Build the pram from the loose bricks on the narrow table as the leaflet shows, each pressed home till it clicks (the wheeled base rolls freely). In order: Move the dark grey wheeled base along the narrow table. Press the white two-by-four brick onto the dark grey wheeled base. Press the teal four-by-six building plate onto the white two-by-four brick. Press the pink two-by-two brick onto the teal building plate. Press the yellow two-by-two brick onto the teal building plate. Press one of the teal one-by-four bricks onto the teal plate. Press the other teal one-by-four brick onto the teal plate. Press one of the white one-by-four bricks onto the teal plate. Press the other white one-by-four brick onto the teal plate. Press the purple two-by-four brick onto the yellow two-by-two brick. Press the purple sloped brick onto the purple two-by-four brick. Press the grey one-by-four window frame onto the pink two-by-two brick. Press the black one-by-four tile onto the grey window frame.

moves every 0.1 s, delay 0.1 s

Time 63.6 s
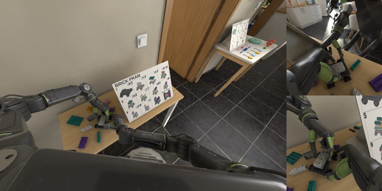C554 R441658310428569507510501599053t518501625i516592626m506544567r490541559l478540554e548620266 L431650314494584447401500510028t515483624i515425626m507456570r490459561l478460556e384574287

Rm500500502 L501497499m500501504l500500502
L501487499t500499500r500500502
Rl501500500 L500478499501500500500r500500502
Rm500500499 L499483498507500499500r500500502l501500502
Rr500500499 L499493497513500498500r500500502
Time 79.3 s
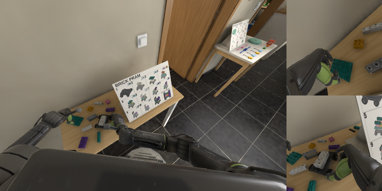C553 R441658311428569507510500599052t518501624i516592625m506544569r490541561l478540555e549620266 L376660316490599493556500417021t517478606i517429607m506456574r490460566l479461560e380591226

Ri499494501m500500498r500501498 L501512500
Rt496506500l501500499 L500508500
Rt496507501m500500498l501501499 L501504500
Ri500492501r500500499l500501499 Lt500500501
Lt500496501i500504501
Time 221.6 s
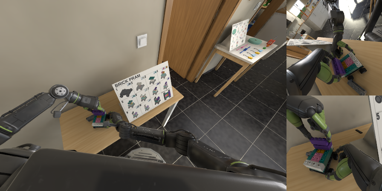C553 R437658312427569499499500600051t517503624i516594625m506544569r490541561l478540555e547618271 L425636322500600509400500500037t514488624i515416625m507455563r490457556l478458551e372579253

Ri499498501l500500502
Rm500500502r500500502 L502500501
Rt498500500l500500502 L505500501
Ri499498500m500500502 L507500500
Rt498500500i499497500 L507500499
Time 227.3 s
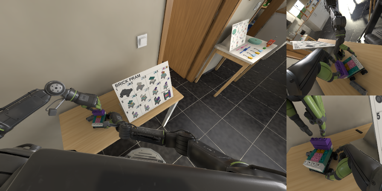C553 R437658312427569499499500600052t516502625i516594625m506544567r490542560l479541554e547618271 L426629321500600509400500501018t515476625i515430625m507457574r490460566l479461559e371575253

Lt500492498i501507498m500500499r500500499l500500499
Lt499500500i499498500m500500501r500500501l500500501
Lt499497501i499502501r500500501
hold
Lt500496500i500504500
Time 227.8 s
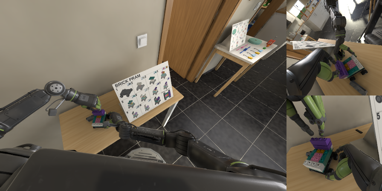C553 R437658312427569499499500600052t516502625i516594625m506544567r490542560l479541554e547618271 L426629321500600509400500501012t515472624i515434625m506457574r490460566l479461560e371575253

Lt500494500i501506500
Lt500494500i501506500
Lt500495500i501505500
Lt500495500i500506500
Lt500495500i500506500
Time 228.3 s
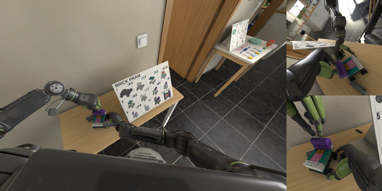C553 R437658312427569499499500600052t516502625i516594625m506544567r490542560l479541554e547618271 L426629321500600509400500501000t515465625i516442626m506457574r490460566l479461560e371575253

Lt500495500i501506500
Lt500494499i501505499
L501500500t500495498i501506498r500500499l500500499
L501504499t501485495i502516494m500500497r500500497l500500498
L500509499t501493498i501508498l501500497
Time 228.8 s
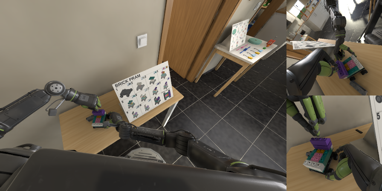C553 R437658312427569499499500600052t516502625i516594625m506544567r490542560l479541554e547618270 L426629321500600509400500501000t515459624i517448626m506457574r490460566l478461559e371575253

L499511498t501496499i501505499m500500497r500500497
L498512497t501491497i502509497m500500497r500500497l501500497
L497514498t502480492i504520491m500500497
L496517498t504469485i506532483m500500497r500500497l500500498
L496519498m500500497r500500497l500500498
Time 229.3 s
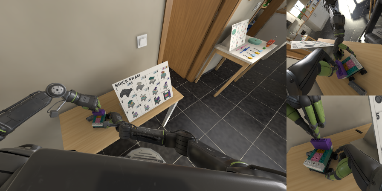C553 R437658313427569499499500600051t516503625i517594625m506544567r490542560l479541554e546618271 L425632321501600510400501501000t515458624i517449626m506456569r490460561l479461555e370576253

L496520498m500500497l500499498
Lt503481492i504520491m500500497r500499498
L497520499t503483493m500499498l500499499
Lt503480492i504522490m500499500r499498499
Lt505473487i506528485m500499500
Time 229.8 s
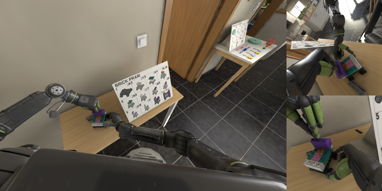C553 R437658313427569500499500600051t516503625i517594626m506544567r490542560l479541554e546618272 L425632321501599510400501501000t514457624i517449625m506456565r490459558l479460553e370576253

Lm500500499r500499499l500499499
Lr500499499
Lm500500499
Li506529485
L497520498
L497520497t504475488i505527486
Rt498506500i499490501 L498520496t503480492i504521490
Li504522489m500500501
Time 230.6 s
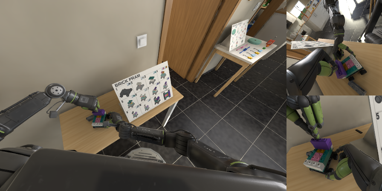C553 R437658313427569499499500600051t516503625i517594626m506544567r490542560l479541554e546618272 L425632321501599511400501501000t514457624i517449625m506455564r490457557l478458552e370576253

Lt504474488i505527486
Lt505470485i506531483m500500499
Lr500500499
Lt506472486i505529484l500500499
Lt507493499i501508497l501500500
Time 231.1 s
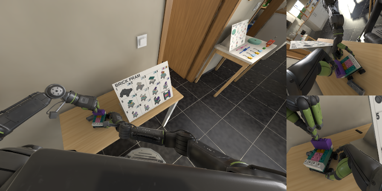C553 R437658313427569500499500600051t516503625i517594626m506544567r490542560l479541554e547618271 L424634320500600510400500501000t509445618i519464619m506455563r490457556l478458552e371576252

Lt507504503i499493503m500501504r500501503l501501503
L501510499t507502503i499495503m500502505r500501504
Rm500500499r500500499 Lt507507504i498491503m500502506r500501504l500501504
Ri499491501l500500499 Lt507505504i498492503m500501506r500501503l500501503
Lt507509505i498489505m500500506r500501503l500501503
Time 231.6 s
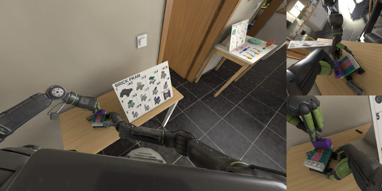C553 R437658313427569499499500600050t517504625i516594626m506544567r490542559l479540554e547618271 L424634320501599510400500501000t508447619i519461621m506456567r490459561l478460556e370576252

Rt497506500 Lt510481490i503517489m500500502r500500499l500500499
Ri500489501 Li504518489m500500498r500500497l501499498
Lt507510505i498488505m500501500r500499498
Ri500491501 Lt507509505i498488505m500502504r500500502l501500501
Lt507507505i498490505l500501502
